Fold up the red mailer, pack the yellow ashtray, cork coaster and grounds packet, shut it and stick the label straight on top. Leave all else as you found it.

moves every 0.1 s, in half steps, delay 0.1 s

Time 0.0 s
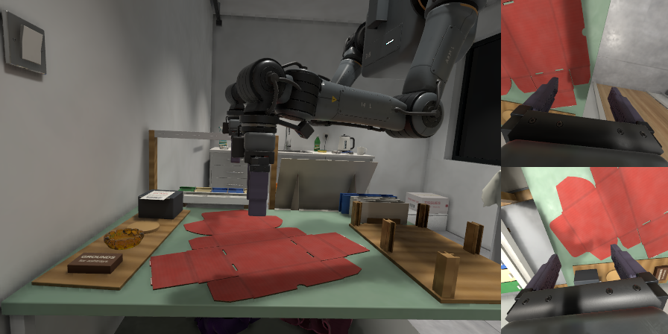C507 R487523465500600500505500400094e567478508 L503533365500600500505500400094e588487396

hold
R500496500 L500496500
R500484500e500484500 L500484500e500484500
R500468500e500466500 L500468500e500466500
R498456500e500456500 L498456500e500456500
R500450500e500456500 L500450500e500458500
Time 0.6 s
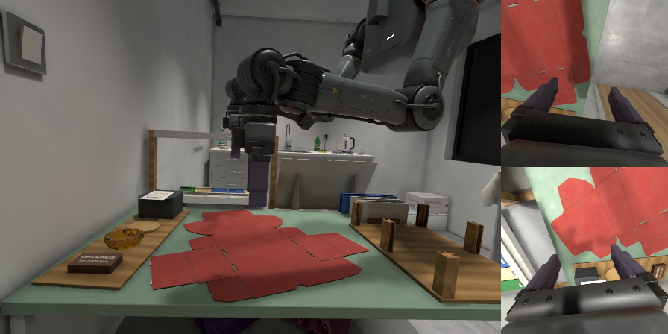C507 R487517465500600500505500400094e566472508 L503527365500600500505500400094e588481396

R500450500e500458500 L500450500e500458498
R500456500e500458500 L500456498e500458500
R500460500e500458500 L500460500e500458500
R500460500e500458500 L500460500e500458500
R500458500e500458500 L500458500e500458500
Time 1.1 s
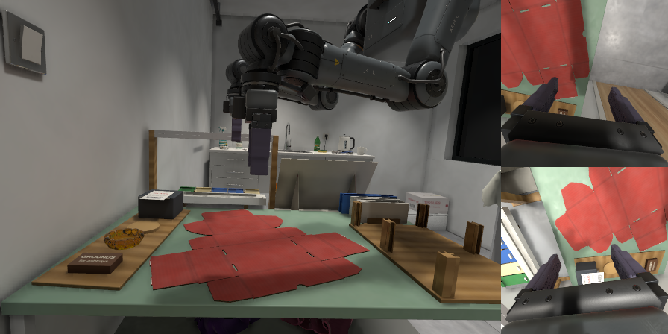C507 R487504465500600500505500400094e566460508 L503514365500600500505500400094e588469396

R500458500e500458500 L500458500e500458500
R500464500e500460500 L500464500e500458500
R500476500e502464500 L500476500e502462502
hold
hold
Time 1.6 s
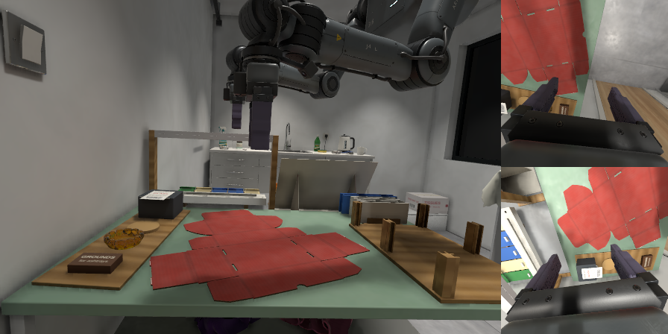C507 R487496465500600500505500400094e567450508 L503506365500600500505500400094e588459396

R502500500
hold
L500498500
hold
B501499504
